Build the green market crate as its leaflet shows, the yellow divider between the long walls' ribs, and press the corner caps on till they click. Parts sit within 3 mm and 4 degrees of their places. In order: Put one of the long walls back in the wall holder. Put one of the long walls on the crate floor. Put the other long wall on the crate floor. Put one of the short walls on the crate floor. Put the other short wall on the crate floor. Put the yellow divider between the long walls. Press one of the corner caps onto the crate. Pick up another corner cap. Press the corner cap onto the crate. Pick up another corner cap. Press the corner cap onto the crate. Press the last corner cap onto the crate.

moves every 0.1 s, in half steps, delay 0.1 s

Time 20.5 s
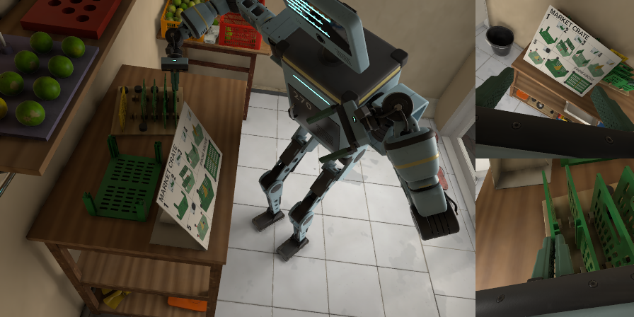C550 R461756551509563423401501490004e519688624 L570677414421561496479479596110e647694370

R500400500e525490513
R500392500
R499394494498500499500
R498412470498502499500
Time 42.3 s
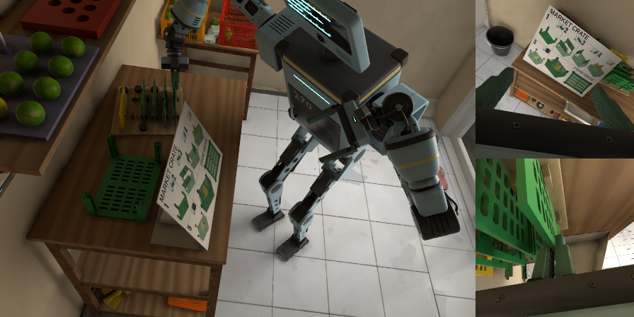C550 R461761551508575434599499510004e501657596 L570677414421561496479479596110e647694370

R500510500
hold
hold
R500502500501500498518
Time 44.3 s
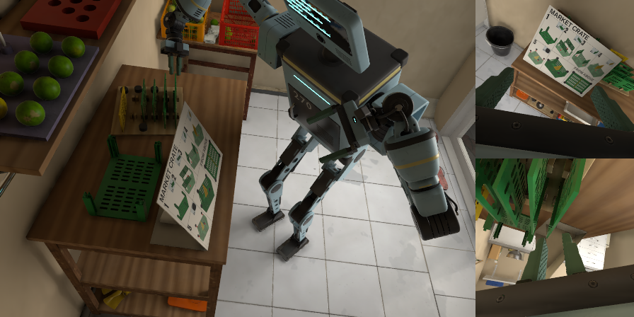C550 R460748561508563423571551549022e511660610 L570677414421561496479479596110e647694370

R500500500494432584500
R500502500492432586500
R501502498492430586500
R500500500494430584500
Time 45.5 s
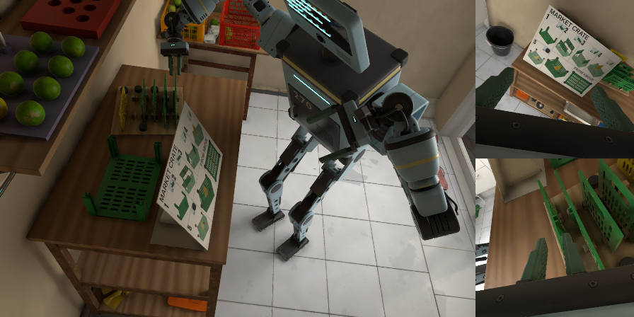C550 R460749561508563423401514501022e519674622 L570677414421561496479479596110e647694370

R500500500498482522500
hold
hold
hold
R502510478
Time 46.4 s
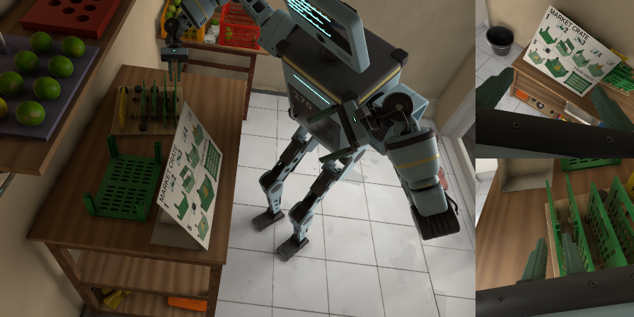C550 R460753554509563423401501489022e517678621 L570677414421561496479479596110e647694370

R502536489
R501522498500500500500
hold
hold
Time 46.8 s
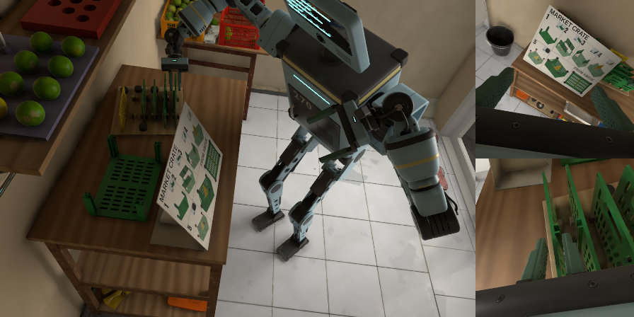C550 R461760550509563423401502490022e514683620 L570677414421561496479479596110e647694370

R499500502500500500478
hold
R500500500
hold
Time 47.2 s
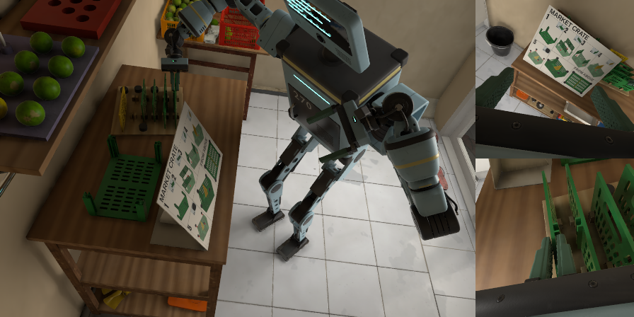C550 R461760551509563423401502490005e514683620 L570677414421561496479479596110e647694370

hold
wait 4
Re502510504
hold
Re504516505
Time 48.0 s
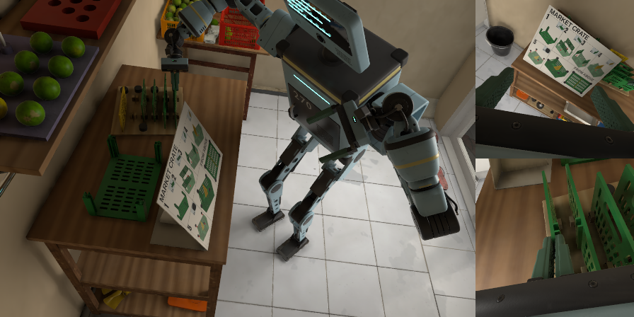C550 R461760550509563423401502490004e515684621 L570677414421561496479479596110e648694370

hold
Re506516506
hold
Re508512505
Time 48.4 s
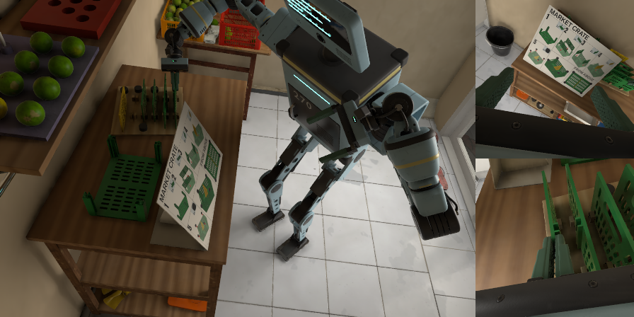C550 R461760551509563423401502490004e516686622 L570677414421561496479479596110e648694370

hold
Re507518507
hold
Re504518505
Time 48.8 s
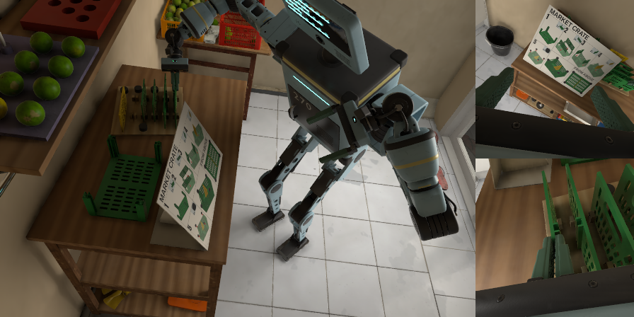C550 R461760551509563423401502490004e517689623 L570677414421561496479479596110e647694370

hold
Re507512504
R500500500
hold
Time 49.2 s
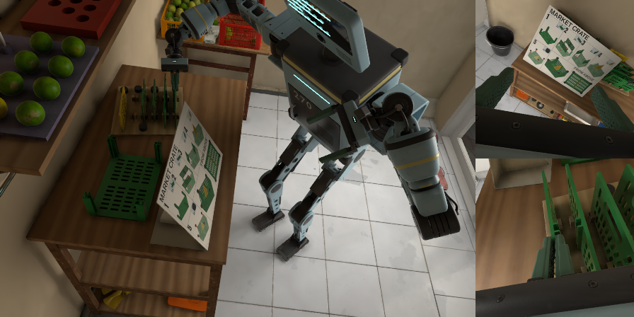C550 R461760551509563423401502490004e518692624 L570677414421561496479479596110e647695370

hold
hold
R501474498
R499444497e518498512
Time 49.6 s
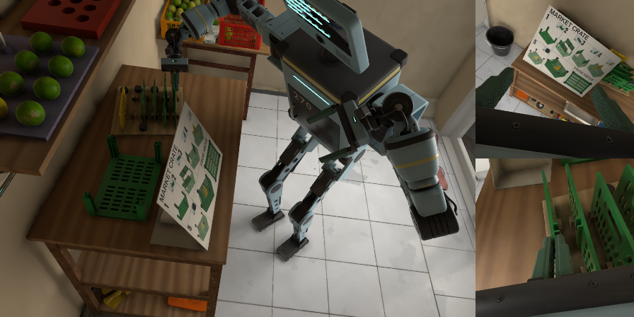C550 R461760551509563423401502490004e518692624 L570677414421561496479479596110e647694370

R498416499e526494515
R499400502e523492512
R500396500498500499500e520494510
R497396493
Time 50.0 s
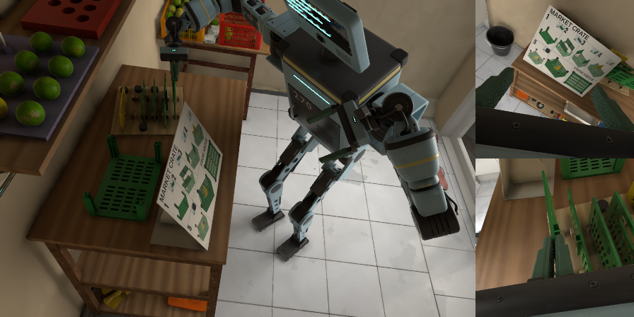C550 R461744551509563423401502490004e523691626 L570677414421561496479479596110e647694370

R495412471498502499500
R494434444498504499500
R492466416500504500500
R491492399500504500500
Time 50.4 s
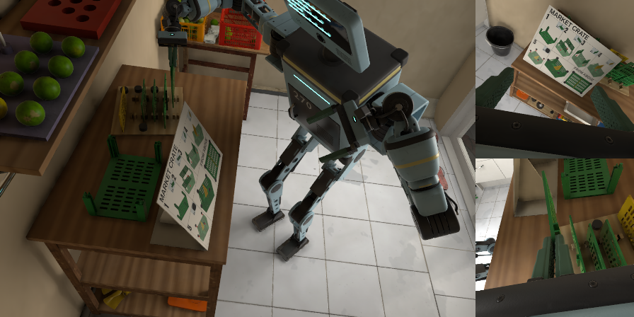C550 R460725545508563422400502491004e522690626 L570677414421561496479479596110e647694370

R490506394497506501500
R490508394497506501500
R491506392499506502500
R489506391500506500500
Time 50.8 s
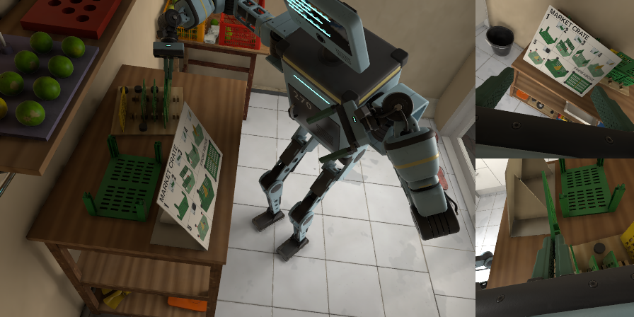C550 R458725522505562422400502495004e511691619 L570677414421561496479479596110e647694370

R490506394500506500500
R489506395499506502500
R490506394499506502500
R490506394499506502500e447506428
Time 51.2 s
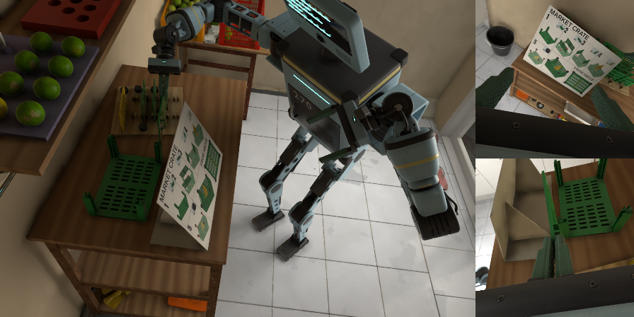C550 R456727497502562422400502500004e496696602 L570677414421561496479479596110e647694370

R490506394500506500500
R489506395500506500500
R489508395499506502500
R489508395499506502500
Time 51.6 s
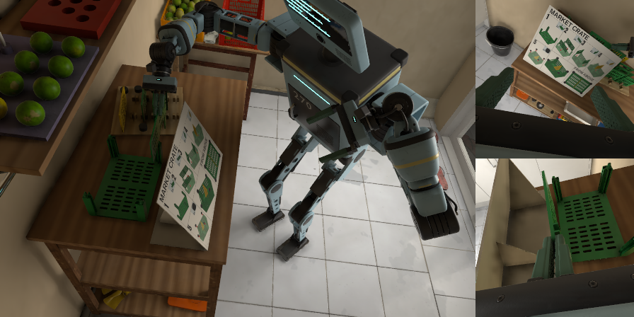C550 R455728476499562422400502503004e488696589 L570677414421561496479479596110e647694370

R490506394499506502500
R488506400501506503500
R491504418e483494423
R493502441500504500500
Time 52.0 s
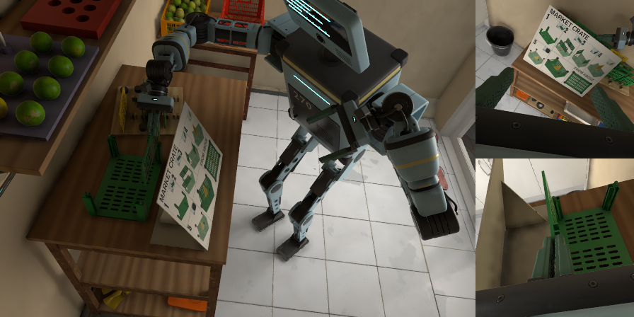C550 R453730454496562422400502507004e481698569 L570677414421561496479479596110e647694370

R495502471
R498502492
hold
hold
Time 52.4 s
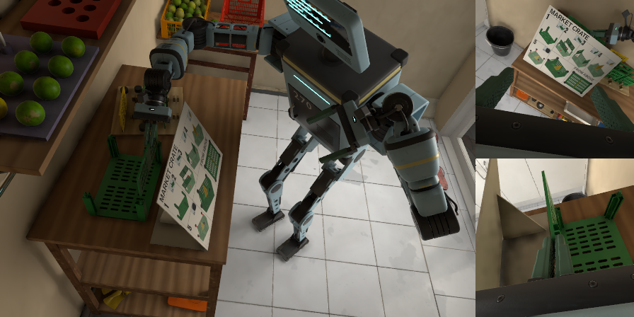C550 R452730445494562422400502509004e480697562 L570677414421561496479479596110e647694370

R502514501
R502526501
R501530503
R501524503
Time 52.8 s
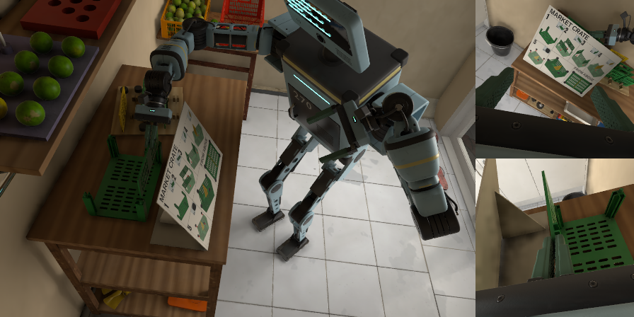C550 R453733446494562422400502509004e480698562 L570677414421561496479479596110e647694370

R500520500
R500518500
hold
hold
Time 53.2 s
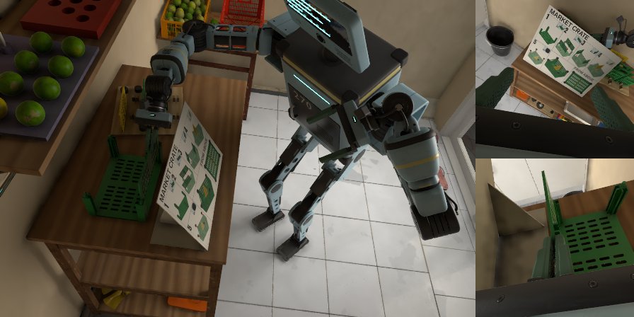C550 R453738446494562422400502509004e480700562 L570677414421561496479479596110e647694370

hold
hold
R500522500
R501546498
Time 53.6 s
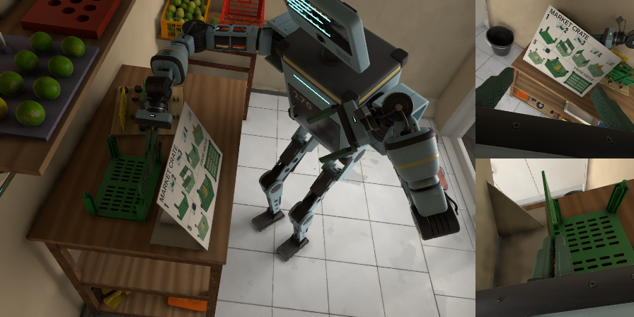C550 R453740446494562422400502509004e480701562 L570677414421561496479479596110e647694370

R500570500
R500578500
R500574500
R500560500501498503500
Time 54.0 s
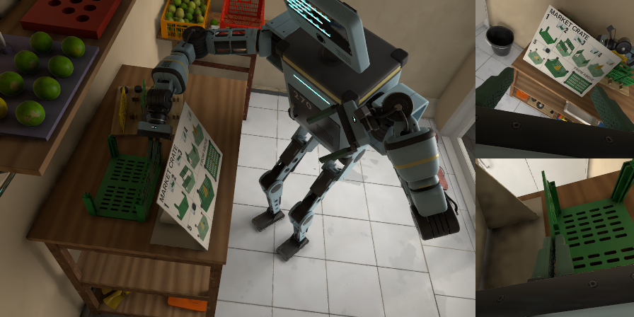C550 R453754446494562422400502509004e481707561 L570677414421561496479479596110e647694370

R500542500e502512494
R500528500500500500500
R500512500500500500500
R502506501
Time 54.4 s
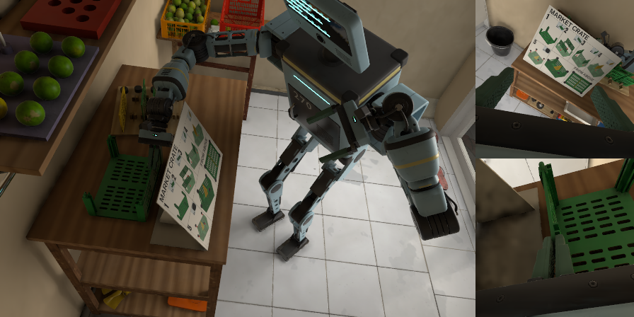C550 R453761446494562422400501508004e481710559 L570677414421561496479479596110e647694370

hold
hold
R502506501498500499518
hold
hold
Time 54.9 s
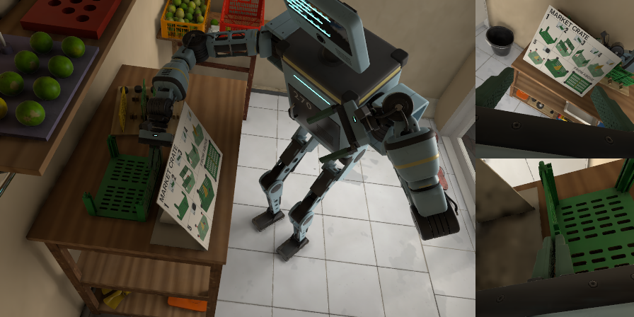C550 R453761446494563422400501508008e481710559 L570677414421561496479479596110e647694370

R500498500
hold
hold
hold
R500474504
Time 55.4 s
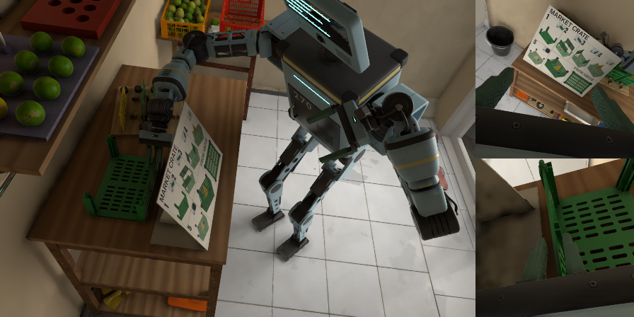C550 R453762446494562422400501508022e481711559 L570677414421561496479479596110e647694370

R500448512
R500430529
R501430550500498500500
R498452577500496500500
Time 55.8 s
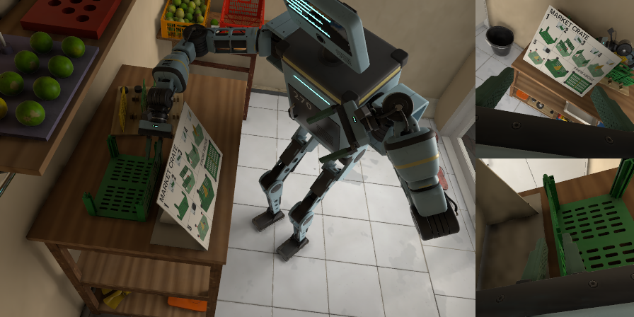C550 R453751450494562422400501508022e481706564 L570677414421561496479479596110e647694370

R498484596501494498500
R499502604501494498500
R498504603500494500500
R498504603
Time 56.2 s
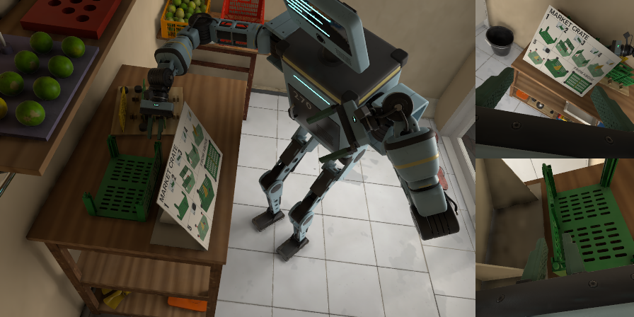C550 R452747471497562422400501505022e485704581 L570677414421561496479479596110e647694370

R498504603500496500500
R499504604500494500500
R498502606500494500500
R497502605501494498500
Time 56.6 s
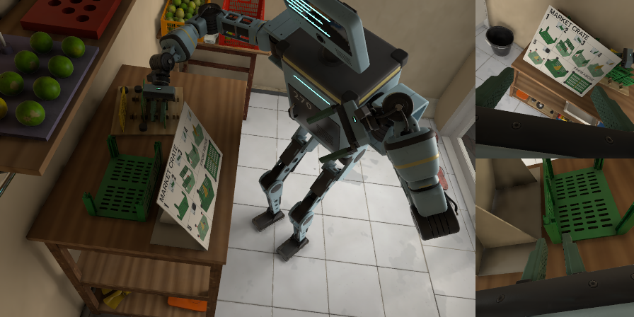C550 R451747493499562422400500501022e493702598 L570677414421561496479479596110e647694370

R497504605501494498500
R498504603500494500500
R498504606500494500500
R497502605
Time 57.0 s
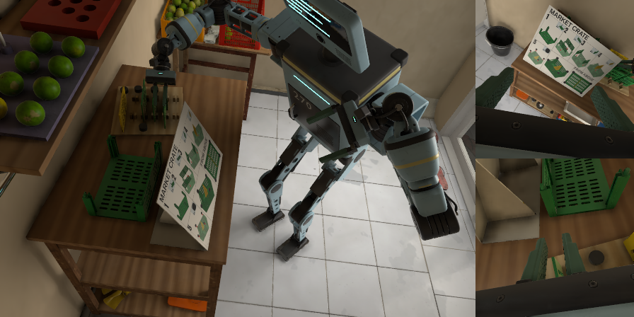C550 R451748516503562422400501497022e502697610 L570677414421561496479479596110e647694370

R498502603500496500500
R498504603500494500500
R497504605501494498500
R498504603501494498500e525490521
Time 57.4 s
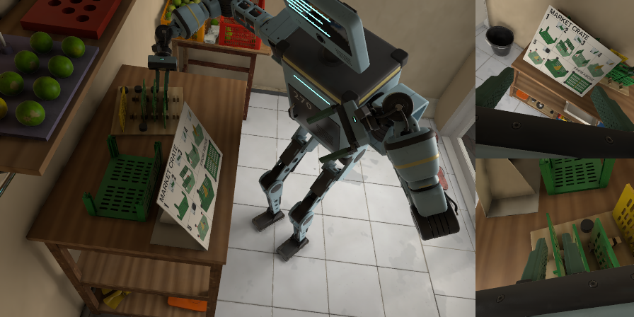C550 R450748541506562422400501493022e511691619 L570677414421561496479479596110e647694370

R500504600e522494517
R499502583500496500500
R500502559
R498502529500498500500
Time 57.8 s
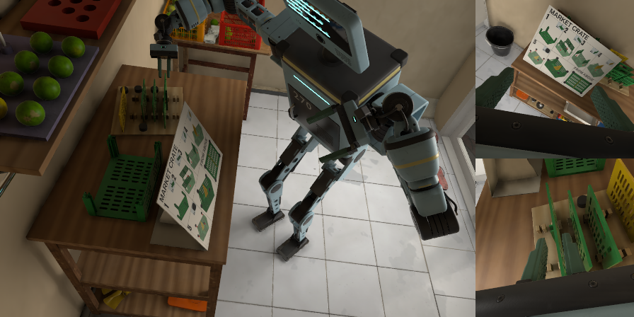C550 R449748558508562422400501491022e515690621 L570677414421561496479479596110e647694370

R499502509
hold
hold
R501510479
R504522457
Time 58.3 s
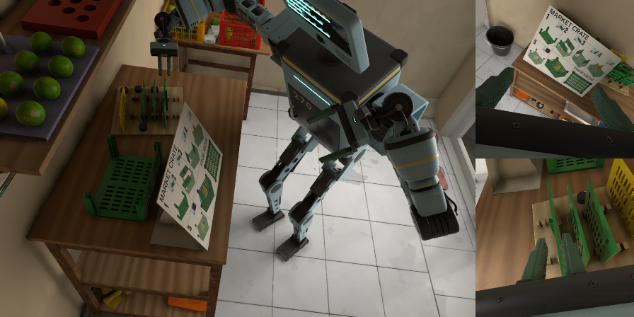C550 R449749560508562422400501490022e515690622 L570677414421561496479479596110e647694370

R504534450503498499500
R502540456
R501542472
R502536489
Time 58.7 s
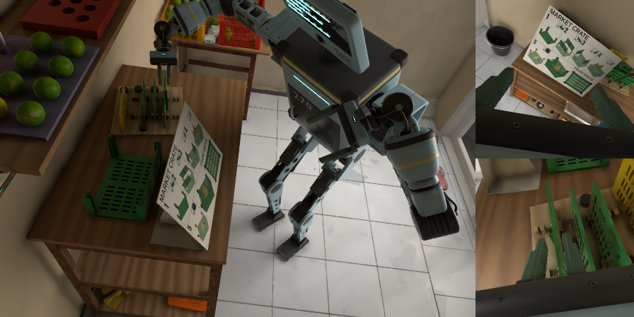C550 R450755551509563423401501489022e512692619 L570677414421561496479479596110e647694370

R501522498
R500508500
hold
R500500500500500500478
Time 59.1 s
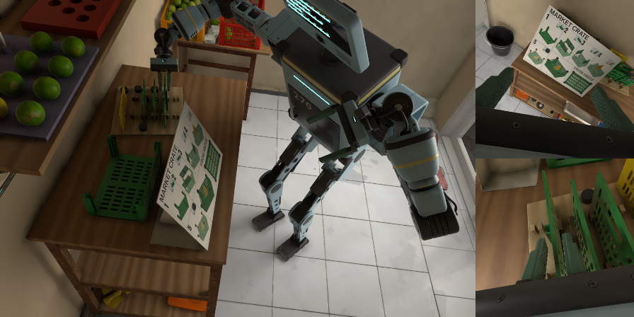C550 R450760549509563423401501489022e510693618 L570677414421561496479479596110e647694370

hold
hold
hold
hold
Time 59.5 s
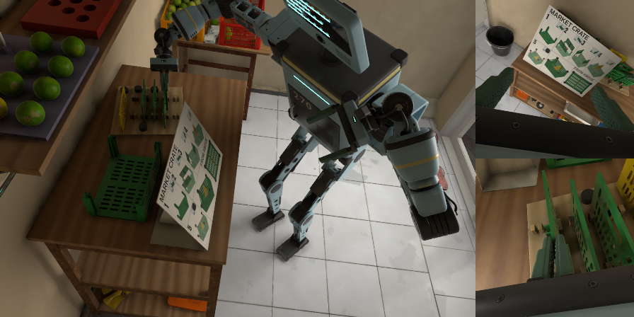C550 R450760549509563423401501489005e510693618 L570677414421561496479479596110e647694370

hold
R500474500
R500444500
R500416500
R500402500
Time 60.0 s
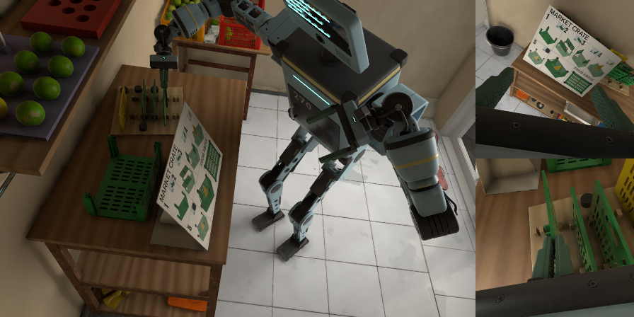C550 R450755549509563423401501490004e512692619 L570677414421561496479479596110e647694370

R500394500
R498396496498500499500
R487404480
R476418460498502499500
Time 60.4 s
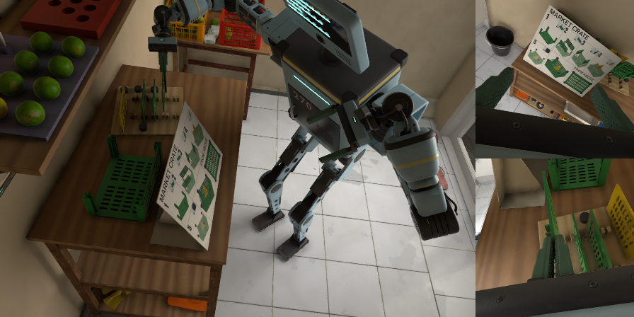C550 R449730549509563423401501490004e515688621 L570677414421561496479479596110e647694370

R461446435
R452468416499504502500
R447480409
R449480413499504502500e437518438
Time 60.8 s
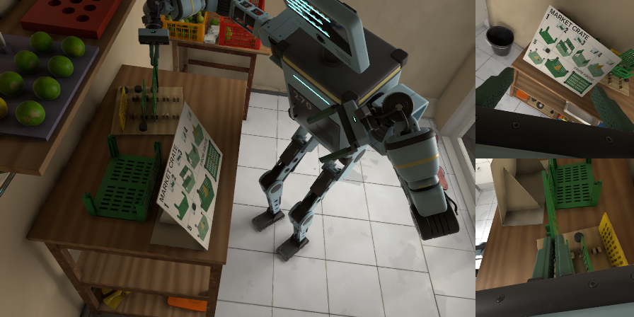C550 R441720534507563423400501491004e503694611 L570677414421561496479479596110e647694370

R458484428
R471486448
R486496474500502500500
R495498492
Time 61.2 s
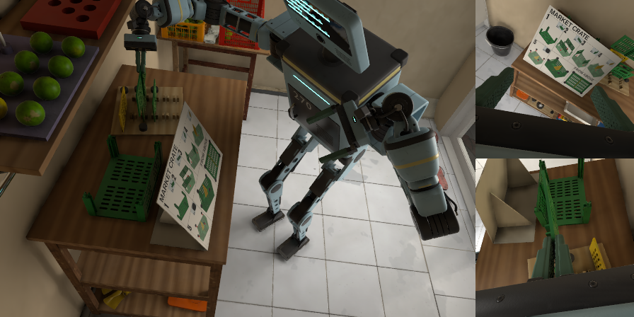C550 R434717521507563423400501492004e496695602 L570677414421561496479479596110e647694370

hold
hold
hold
B502503499
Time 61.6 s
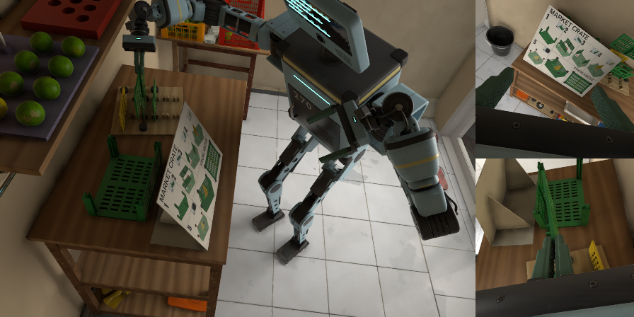C550 R433717520506563423400501493004e495696602 L570677414421561496479479596110e647694370

B507508498
B512514496
B516519494
R499500494 B520524492
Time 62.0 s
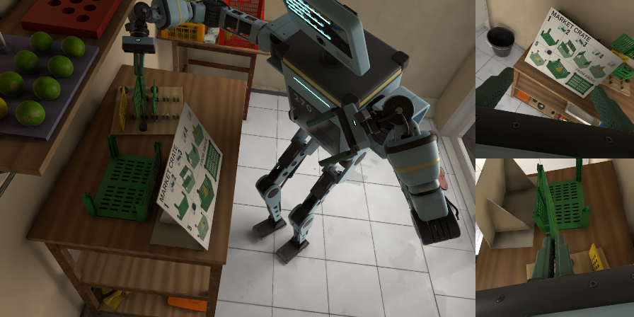C550 R433717515505563422400501494004e496696596 L569677408421561497480479596110e645694363

B524528491
B527531490
B529534490
B530535489
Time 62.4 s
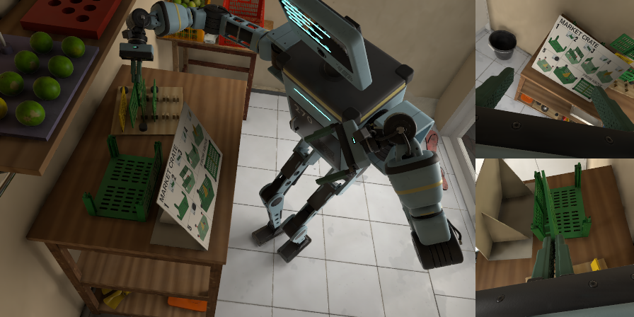C550 R432717505503563422400501497004e497696586 L565677394421561499482479596110e641694350

B531536489
B530535489
B529534490
B528532490
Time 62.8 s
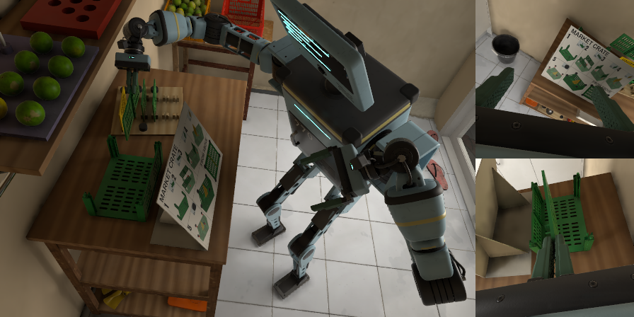C550 R431717490501563422400501500004e498696570 L560677375421561501486479597110e635694329

B526530491
B522526492
B518522493
B514516495
